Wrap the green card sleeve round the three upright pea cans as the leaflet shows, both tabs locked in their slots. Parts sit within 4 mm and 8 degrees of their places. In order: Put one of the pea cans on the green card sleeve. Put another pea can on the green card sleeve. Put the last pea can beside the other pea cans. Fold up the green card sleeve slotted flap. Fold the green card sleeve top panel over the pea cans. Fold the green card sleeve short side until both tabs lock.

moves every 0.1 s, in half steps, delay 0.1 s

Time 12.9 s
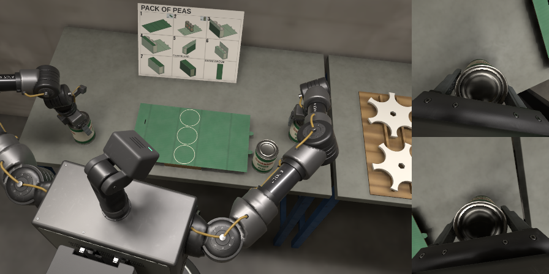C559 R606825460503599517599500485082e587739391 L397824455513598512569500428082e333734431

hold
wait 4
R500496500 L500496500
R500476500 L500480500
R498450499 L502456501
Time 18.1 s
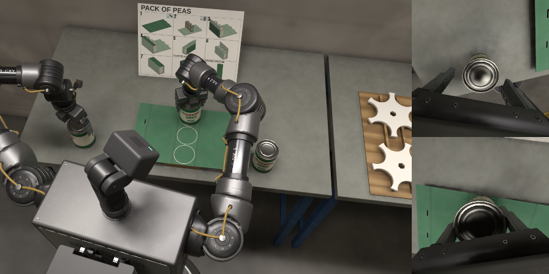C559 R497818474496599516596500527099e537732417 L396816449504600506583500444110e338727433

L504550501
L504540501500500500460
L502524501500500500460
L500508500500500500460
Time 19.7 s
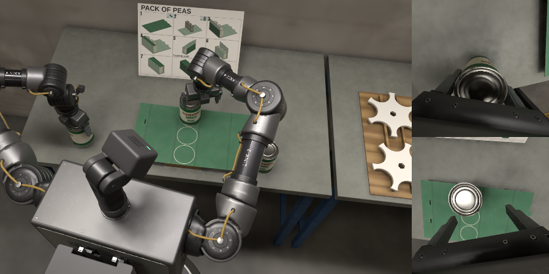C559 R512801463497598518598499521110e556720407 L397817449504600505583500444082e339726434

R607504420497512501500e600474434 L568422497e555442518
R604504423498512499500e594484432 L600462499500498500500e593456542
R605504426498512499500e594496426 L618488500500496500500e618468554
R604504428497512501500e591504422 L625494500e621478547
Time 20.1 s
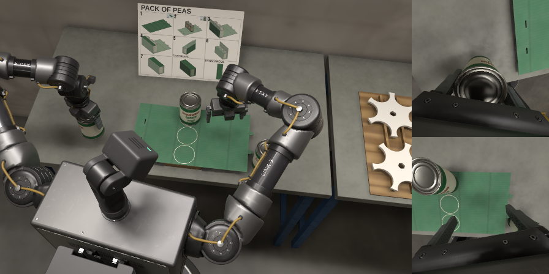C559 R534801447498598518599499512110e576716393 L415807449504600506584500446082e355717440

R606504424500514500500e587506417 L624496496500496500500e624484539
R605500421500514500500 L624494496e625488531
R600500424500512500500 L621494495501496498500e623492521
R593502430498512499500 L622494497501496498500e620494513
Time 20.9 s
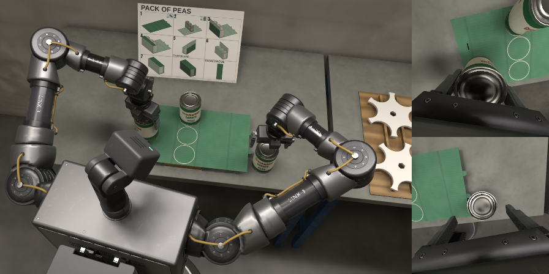C559 R567802423500598518600500498110e601720363 L465807449503600506587500450082e406715448

L620494496501496498500e615506477
L617496499501496498500e611508471
L603506502e598516470
R500498500 L584516506503498499500e581524476
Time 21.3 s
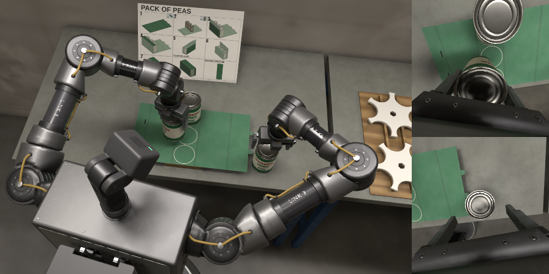C559 R567802423500598518600500498110e601720363 L489807449503600505588500452082e429717443

L548532510e549532490
L517538516e522530500
L497528514e505520504
Le499504502
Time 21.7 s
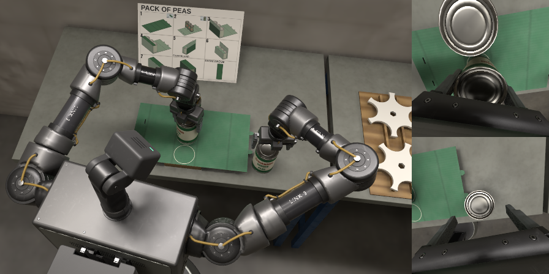C559 R568803423500598517600500498110e601720363 L495815451503600506588500453082e436723442

hold
hold
hold
hold
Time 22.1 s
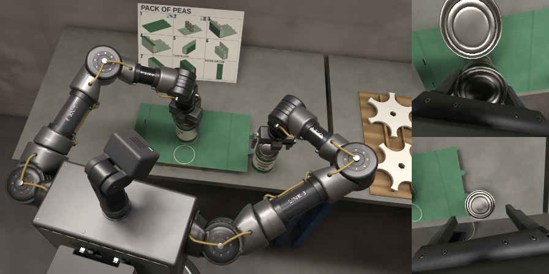C559 R568802423500598518600500498110e601720363 L495815451503600507588500453082e435723442

R499516502 L498504506
R498536506 L499510508
R499558508 L500516506
R502568512 L501518503500500500520
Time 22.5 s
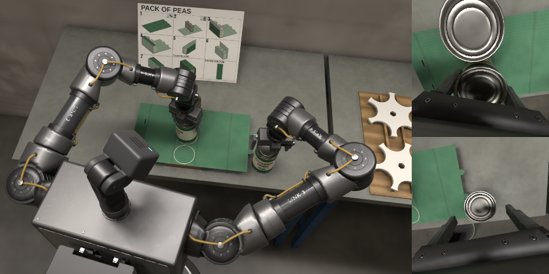C559 R567809424500598517600500498110e601724365 L495817452504600506588500453082e436725442

R502568512 L500512500
R501562509
R499550508
R500540506500500500460
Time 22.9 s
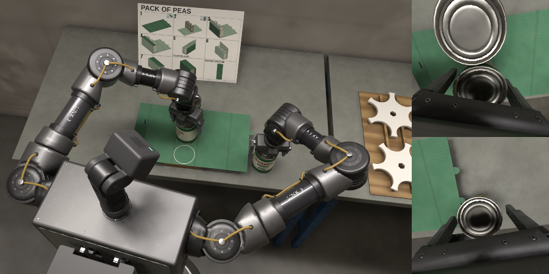C559 R568822427500599517600500498110e601732369 L495818452504600507588500453102e436726442

R500522504500500500460
R499508502500500500460
R497500501501500498468
hold
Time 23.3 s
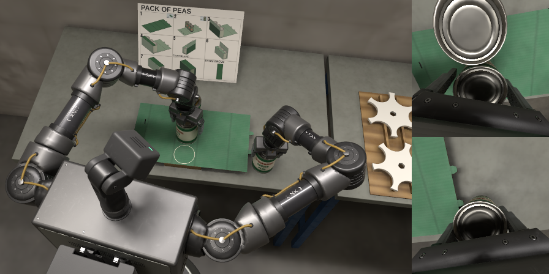C559 R568825427501599517600500498082e601734371 L495819452504600507588500453102e436726442

hold
L498496499500500500503
L498478499
L498454499500500500508
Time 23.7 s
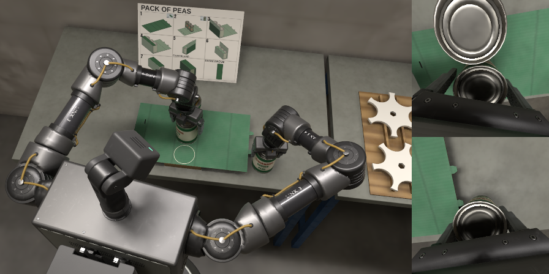C559 R568825427501599517600500498082e601734371 L495818452504600506588500453102e436726442

L492424499500502500500
R498496499 L481410499501508496500
R498474499e500480494 L448428507504526489500
R496448499500500500500e497464490 L413462513510544480500
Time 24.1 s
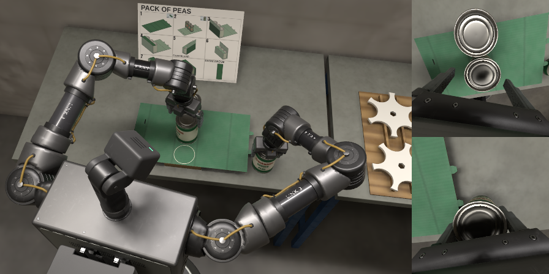C559 R568824427501599517600500498082e601733371 L491802453507599508584498446110e427714442

R484414502e494446489 L391488514512556475500
R465400501e483442500 L390498512513560473491
R428420501501502498500e471450525 L399506509513562473500
R398462502500504500500e454466555 L413512506513562473485
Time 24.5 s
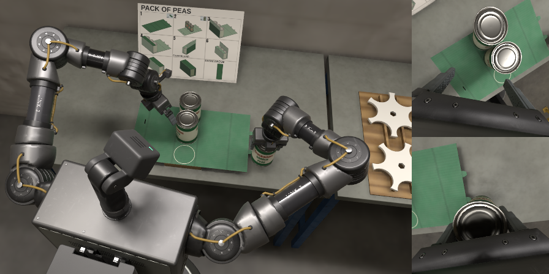C559 R561808427501599517600499497082e598722371 L470801455529595510554492416104e391715449

R380490504500504500500e440474575 L422516507513564473500
R376496504500504500500e429476579 L421516509514564471494
R374496501e420478580 L417516508514562471500
R373494501500504500500e415480578 L415522503515558469493
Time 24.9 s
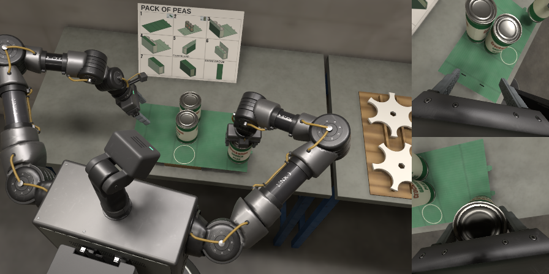C559 R536807428502599517600499494082e584718387 L454804457550587501511495401089e360726445

R375494500e406480574 L424546502510542463500
R375496500500504500500e401486570 L434572504504524458494
R376496502500504500500e392488565 L441586507498510456500
R378498503499504502500e387490556 L448584507497502460497
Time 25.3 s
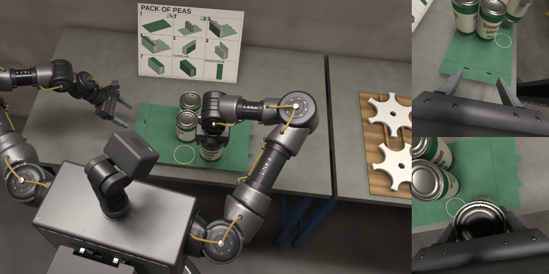C559 R511807428502599517600499491082e563715402 L440816458571570492489500401076e337745436

R393504504e400498546 L459568505496500466500
R414516504502502501500e416510537 L471548501499500476500
R455532510e448528529 L487526499499500487500
R486540514e479534520
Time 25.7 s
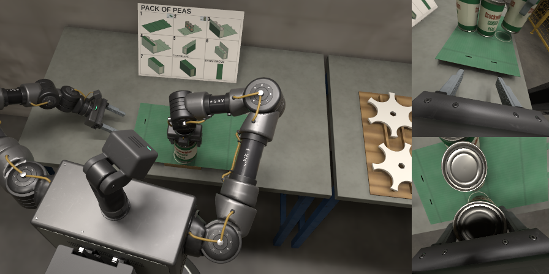C559 R492811429503598517599499489082e546717410 L433827458582556491489500401073e331756431

R504528512e496524509
Re499508502
L499498497
hold
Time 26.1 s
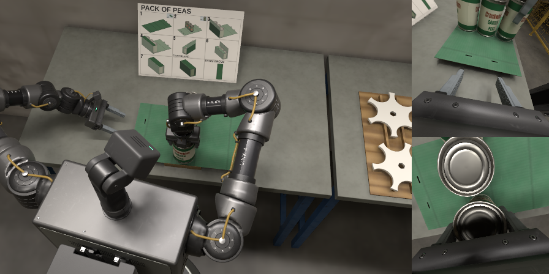C559 R493815431502598517599500489082e545721411 L433827459583556491489500401073e331756431

hold
hold
R502504505
R504510510
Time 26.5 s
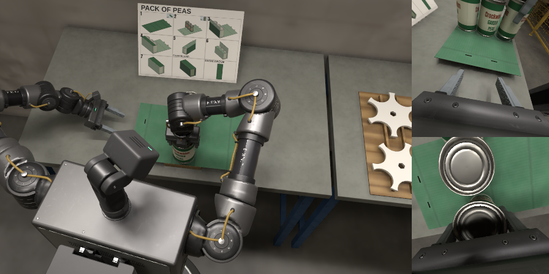C559 R493815431502598517599500490082e545721411 L433827459583556491489500401073e331756430

R503514508
R500516504500500500520
R498512499
hold
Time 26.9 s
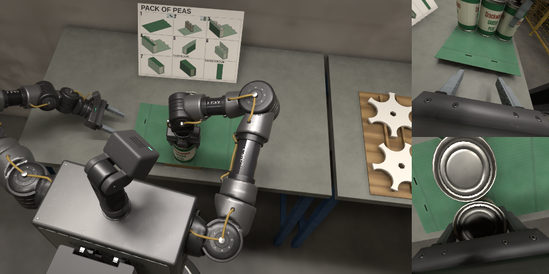C559 R493819433502598517599500490097e545724412 L433827458583556491489500401073e331756430

hold
R501496498
R501476498
R501452498500500500507
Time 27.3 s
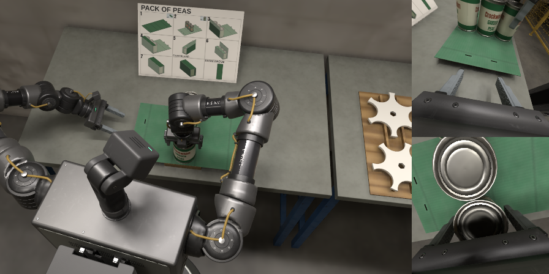C559 R493818432502598517599500490102e545724412 L433827458583556491489500401073e331756431

R508424497502496501500
R522412500503488503500e537434461
R558430510506470507500
R593464520511452511500
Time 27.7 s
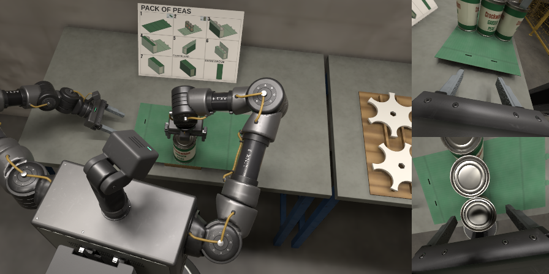C559 R498801433498598520600502500109e554712405 L433827458583555491489500401073e331756431

R614490526513442512500
R616498527514438512495
R604504525516434513500
R593508520518430514490
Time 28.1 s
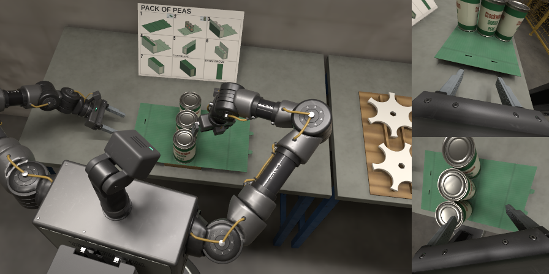C559 R520800438480595525590508542104e584720388 L433827458582556491489500401073e331756431

R585510519518428514500e583546421
R583510518518428514495e560536436
R583510518518430514500e540530454
R582512516518430514495e524524473
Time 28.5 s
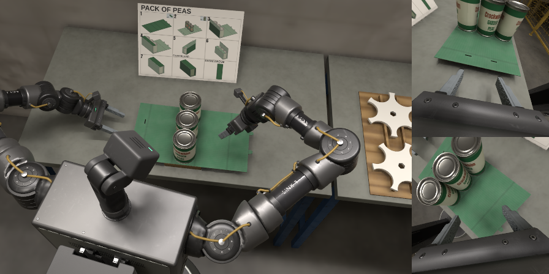C559 R536802442461590522563509577094e595726377 L433827458583556491489500401073e331756430

R583514514518430514500
R583516514517432516475
R579542508516450524500
R570570502514470536465
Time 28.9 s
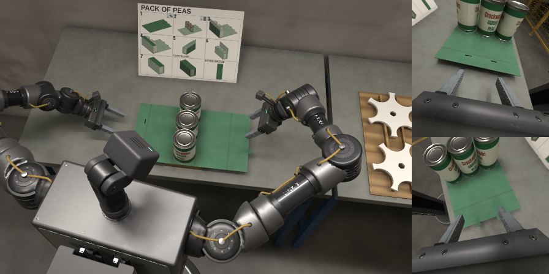C559 R554807445441580508516501599064e598732375 L433827458583556491489500401073e331756430

R562588495510488540500
R556586494508496540477
R543572494504500534500
R527552496503500525500
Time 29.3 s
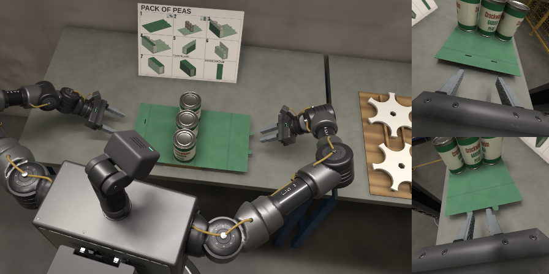C559 R566824444421561508510500599027e598750378 L433827458582556491489500401073e331756430

R513526499501502513500
hold
R500500500
hold
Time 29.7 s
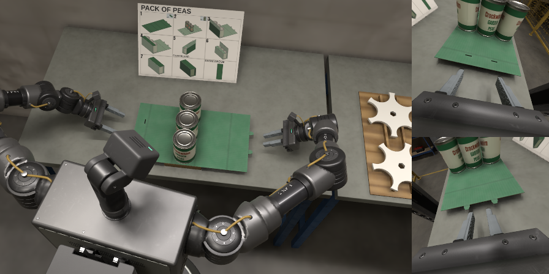C559 R568827444418556509511500599027e597754379 L433827458583556491489500401073e331756430

L502506501
L511530500
L520554499
L527558498
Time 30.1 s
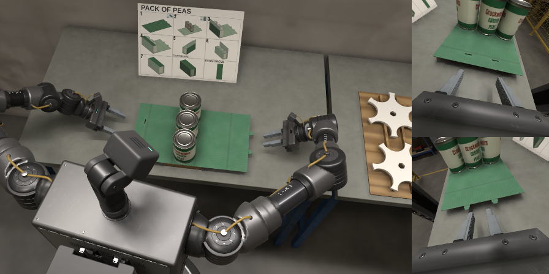C559 R568827444418556509511500599027e597755379 L434831458583556491489500401073e332757431

L529542499
L529522499
L527508496e520502515
L526498495
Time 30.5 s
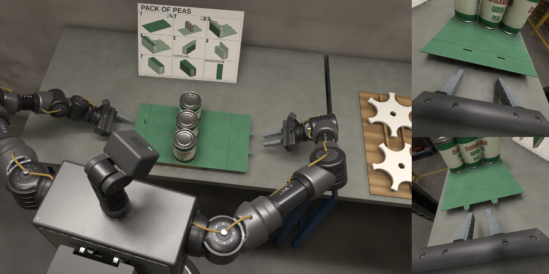C559 R568827444418556509511500599027e597754379 L440839458583556491489500401073e338763435

L527494496
L520478497
L509456499
L507434499501500496500
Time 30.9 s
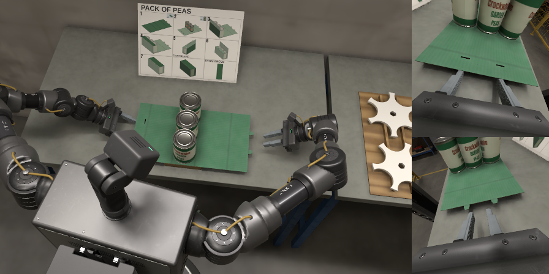C559 R568827444418556509511500599027e597754379 L445836458583556491489500401073e340762437

L514420497501500492500
L527416496498500488500
L538416496497500486500
L549418496498500484500e508478507
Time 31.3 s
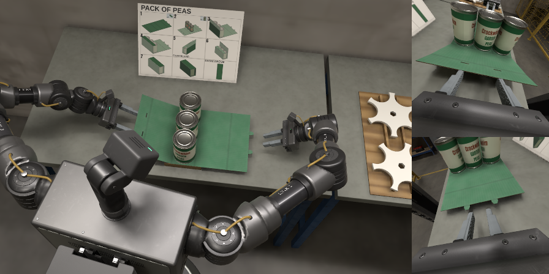C559 R568827444418556509511500599027e597754379 L448820457586551491489500401073e338757436

L559422493498500484500
L568432491498500484500
L575440491499500487500
L577448492500500489500
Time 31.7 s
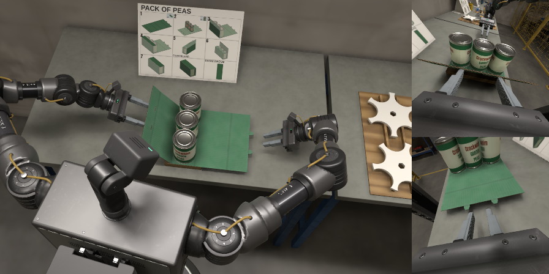C559 R568827444418556509511500599027e598755379 L463804455591541490489500401073e343753440

L577454492499500493500
L584454490500500496500
L588452490
L575468491e563482530
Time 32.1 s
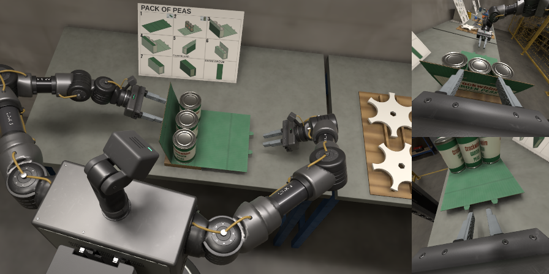C559 R568827444418556509511500599027e598755379 L479794454592537490489500401073e355751447

L557488493
L545508494
R496504500 L541518495
R480530503 L536532495
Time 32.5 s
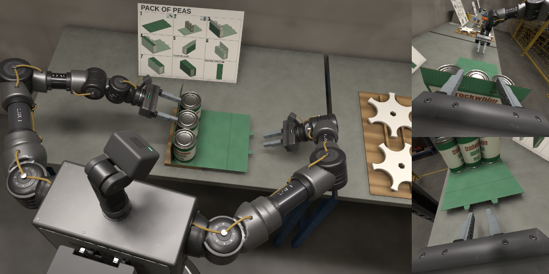C559 R568827444418556509511500599027e597755379 L490794453592537490489500401073e365751450

R463556507 L531542497
R460560508 L522544498
R467544506 L506538500
R471522503 L481520503
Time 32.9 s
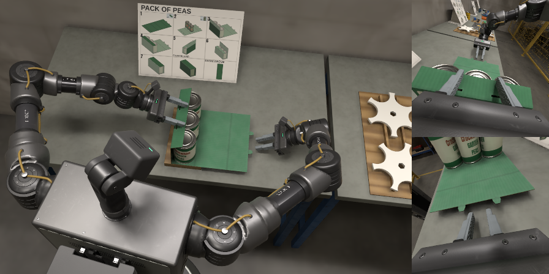C559 R561838445418556509511500599027e595762381 L495800452592537490489500401073e370756452

R471508501 L462504504
R473498502 L444500506
R473494502 L437508507e443490481
R482476501 L441522507
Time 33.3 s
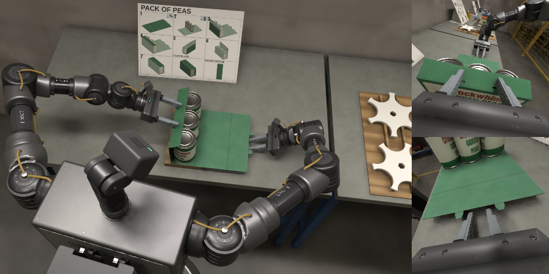C559 R555838445418556509511500599027e596763380 L485800453593537490489500401073e361756449

R490454503 L450536506
R490428503 L460548503
R481410503 L466552504
R470402505 L471556501
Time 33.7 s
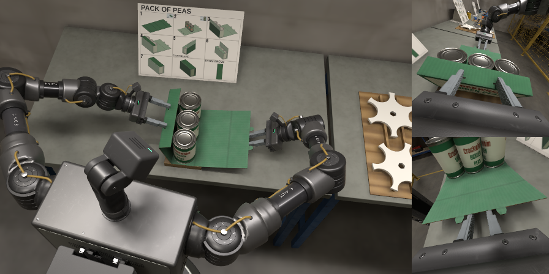C559 R552825446418556509511500599027e599755377 L476806454593536490489500401073e354758446

R460406508500498500500 L482548501
R451414508500498496500 L503520499
R444420510499500491500 L522490498
R438426510499500491500 L539456494
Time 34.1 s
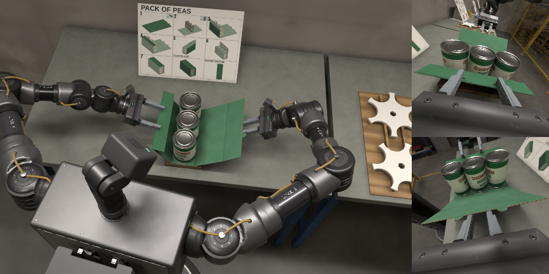C559 R542807447420559509511500599027e600745375 L474807454593536490489500401073e353759445

R430432508497500490500 L543434496
R416440510498500488500 L543416494e532446517
R406448510498500488500 L550406494
R406462510500500489500 L559408493
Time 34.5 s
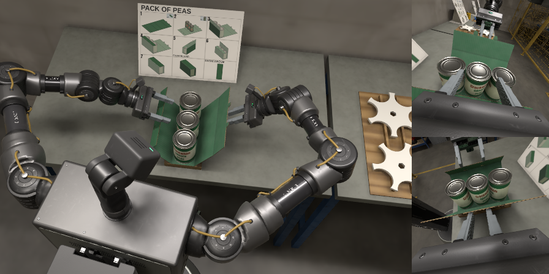C559 R528795448424565508511500599027e598740378 L483794453592537490489500401073e357753448

R412472510500500489500 L568414493
R427484510499500491500 L570432492
R439492506 L566454492
R451498504499500497500 L557482493
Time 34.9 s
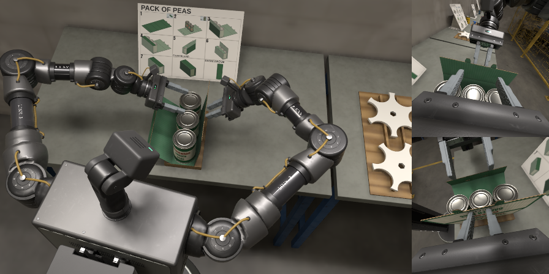C559 R510790450429570508511500599027e590735387 L498778452592538490489500401073e371741452

R462500504 L547502495
R477500504 L527508498
L509504499
hold
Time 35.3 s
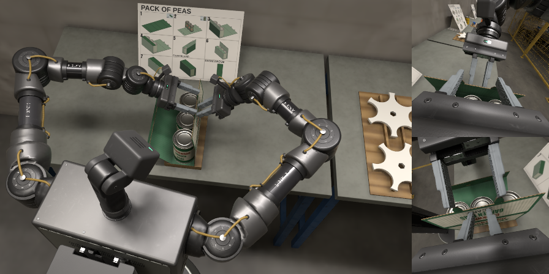C559 R505790451430571508511500599027e587735390 L504778451592538490489500401073e377742453

hold
hold
L500510500e502502501
L500520500e502504501
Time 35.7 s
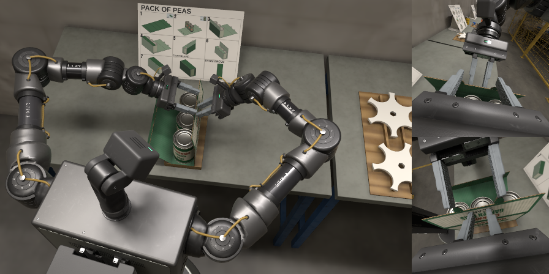C559 R505790451430571508511500599027e587735390 L504778451592537490489500401073e377742453

L496518500
L488510502
L484512502
L486516503
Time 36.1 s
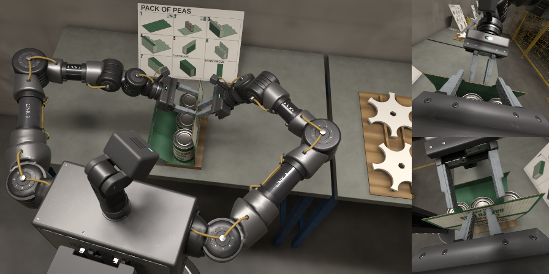C559 R505790451430571508511500599027e587735390 L502780451592537490489500401073e376743453

L488518502
L493518501498500499500
L496516500499500487500
L496514499497500475500
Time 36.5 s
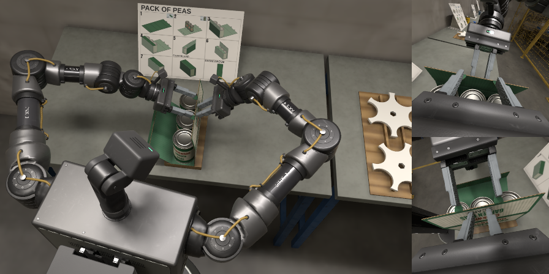C559 R505790451430571508511500599027e587735390 L501783451594534490489500401073e374747453

L498514499496500468500
L502512501496500466500
L506510500496500466500
L509508499497500471500
